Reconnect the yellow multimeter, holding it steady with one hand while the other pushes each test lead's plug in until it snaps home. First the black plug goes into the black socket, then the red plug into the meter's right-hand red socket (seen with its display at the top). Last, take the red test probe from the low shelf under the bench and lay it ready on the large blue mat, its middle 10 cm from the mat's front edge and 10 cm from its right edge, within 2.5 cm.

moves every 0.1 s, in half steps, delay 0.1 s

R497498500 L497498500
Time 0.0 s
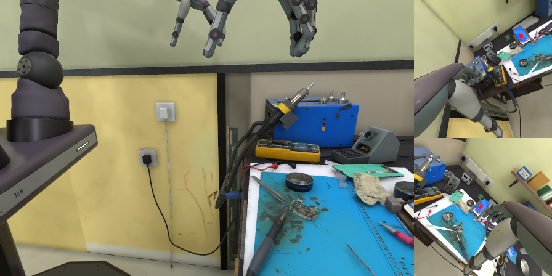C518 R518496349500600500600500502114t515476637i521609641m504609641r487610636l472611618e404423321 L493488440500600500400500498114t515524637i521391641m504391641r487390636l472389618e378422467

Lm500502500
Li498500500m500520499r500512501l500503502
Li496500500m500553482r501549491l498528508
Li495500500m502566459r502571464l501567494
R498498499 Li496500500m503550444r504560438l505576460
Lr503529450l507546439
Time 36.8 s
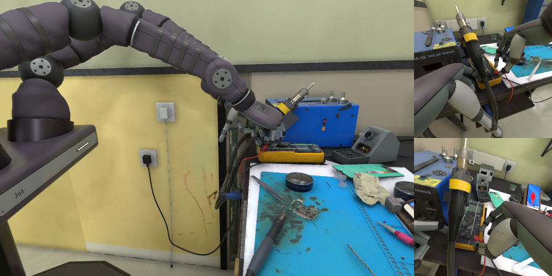C518 R542559420512593535595498470013t515521639i515563640m507535580r491532570l478531563e426473408 L527564442493584446401501515082t515525637i514391640m507465580r491468570l478469562e435463488

R440482469483494486500 L495482503
R415498474477490478500 L491476508500500503500i500501501
R400512480472488474500 L487472515502500504500i502498500
R392524486469488472500 L478468523505500504500
R390536490467490471500 L468462526506500502500
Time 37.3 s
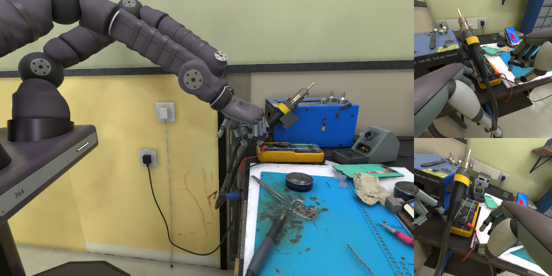C518 R527558415524595521596480478013t515521639i515563640m507535580r491532570l478531563e412464411 L525560444491584447401499516081t515525637i515391641m507465580r491468570l478469562e433459487

R394552496470494467500e403536558 L464462525507500501500
R403564498474498466500e410564563 L472472516
R432552498483502473500e435558548
hold
R487510497
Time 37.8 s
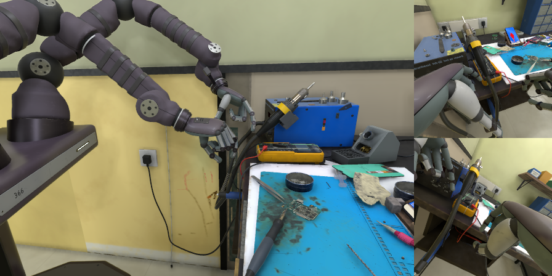C518 R510568414543590507590458484013t515521639i515563640m507535580r491532570l478531563e396472421 L520556448490586449401498515081t515525637i515391641m507465580r491468570l478469562e428453487

hold
hold
hold
Rt501509500i502504500m499500503
Rt503515497i502505500m499501504
Rt503515497i502505501m499501504
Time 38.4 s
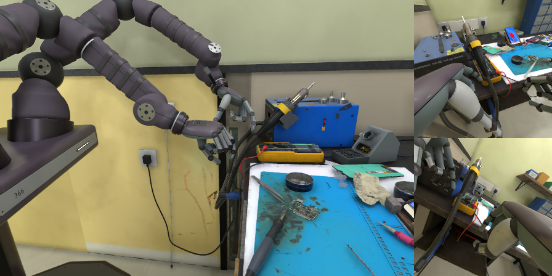C518 R510569414543590506589458484007t516529639i516566640m506535583r491532570l478531563e395472421 L520556448490586449401498515081t515525637i515391641m507465580r491468570l478469562e428453487

Rt502515496i502506501m499501504
Rt501511498i502506501m499501504
Rt501510497i502505500m500501505
Rt501508498i502505500m500502505
Ri502505500m500502505
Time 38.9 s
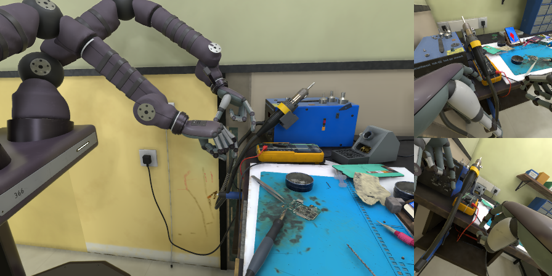C518 R510569414543590506589458484000t519547634i519574641m505537590r491532570l478531563e395472421 L520556448490586449401498515081t515525637i515391641m507465580r491468570l478469562e428453487

Ri502506500m500502505
Ri501506500m500502505
Ri500506500m500502505
Ri500506500m500502505
Ri500506500m500503505
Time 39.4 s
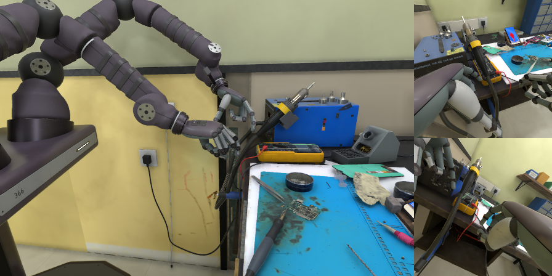C518 R510569414543590507589458484000t519550634i521583641m505540598r491532570l478531563e395472421 L520556448490586449401498515081t515525637i515391641m507465580r491468570l478469562e428453487

Rm500503504
Rm500503504
Rm500503504
R500498497m500503504
Rm499503504
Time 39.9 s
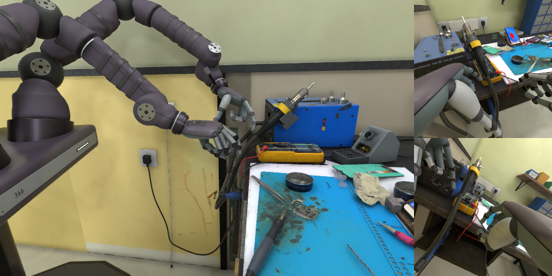C518 R510569414543590506589458484001t519550634i521587641m505545604r491532570l478531563e395472421 L520556448490586449401498515081t515525637i515391641m507465580r491468570l478469562e428453487

Rm499504504
Rm499504504
Rm499504504
Rm499504504
Rm500504504
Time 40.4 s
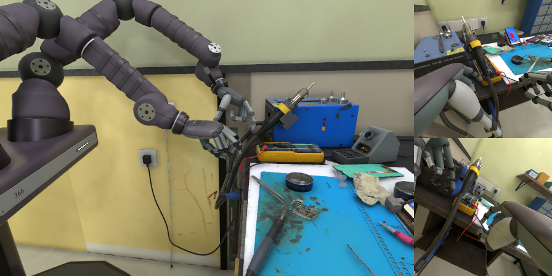C518 R510569414543590507589458484004t519550634i521587641m504551611r491532570l478531563e395472421 L520556448490586449401498515081t515525637i515391641m507465580r491468570l478469562e428453487

R497506497m500504504
R496516499498500499500m500505504
R493538499m500505504
R492560501498498496500m500505504
R487586503498498496500m501505504
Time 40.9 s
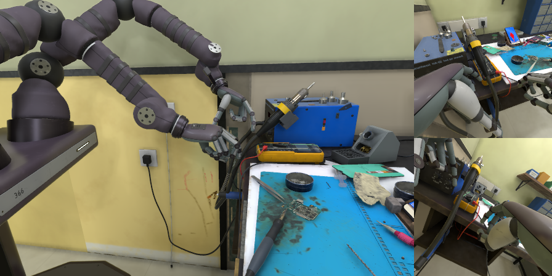C518 R510574414544590506589457485008t519550634i521587641m504558617r491532570l478531563e397475422 L520556448490586449401498515081t515525637i515391641m507465580r491468570l478469562e428453487

R485608503497498495500m501505503e538566510
R486620504497500495500m501505503e541580510
R495624503498500493500m500505503e546590507
R507616501496500492500m500506503e559588497
R525604498496500492500m500506503e567582488
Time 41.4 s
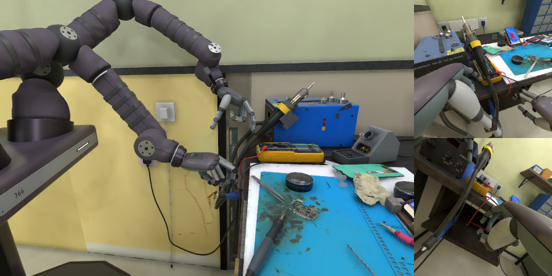C518 R509597415548588504587453486012t519550634i521587641m505566623r491532570l478531563e405492424 L520555448490586449401498515081t515525637i515391641m507465580r491468570l478469562e428453487

R546584491495500491500m500506503e562582484
R565564486495500488500
R578542481496500486500m500503502
R583526475497500485500m500502502
R583516472497500485500
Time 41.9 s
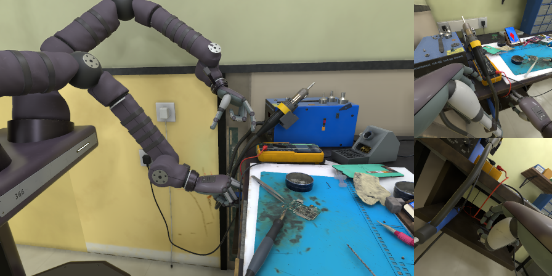C518 R522611412555584501583446488015t519550634i521587641m505573627r491532570l478531563e417507420 L520556448490586449401498515081t515525637i515391641m507465580r491468570l478469562e428453487

R581510468497500485500m500501502e568542458
R574506467499500486500m500501502
R567504462m500501502
R559504460501500496500m500502502e558510454
R553502458503500503500m500502502e558500454
